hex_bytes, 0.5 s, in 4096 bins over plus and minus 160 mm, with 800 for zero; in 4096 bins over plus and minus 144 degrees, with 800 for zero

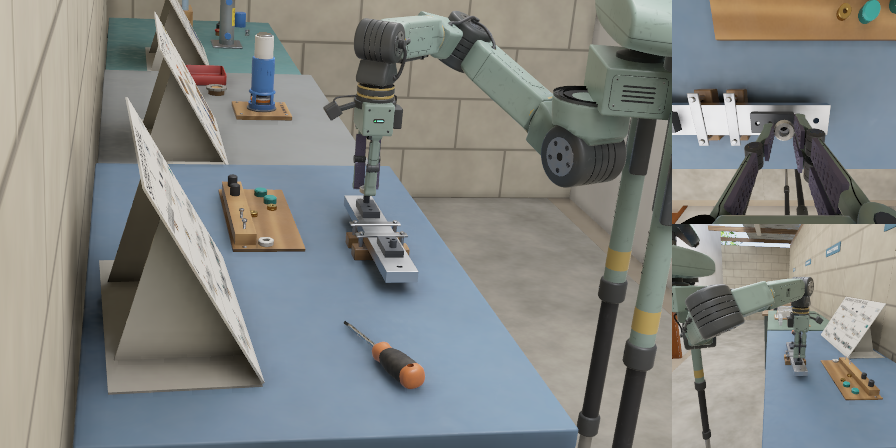R 95 594 1827, 0 100 0, -17 0 99, 24. Base. Camera 681, 2 35 94, 100 -7 0

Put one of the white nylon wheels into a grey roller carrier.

7FE7EF86C800800800FFF800800800
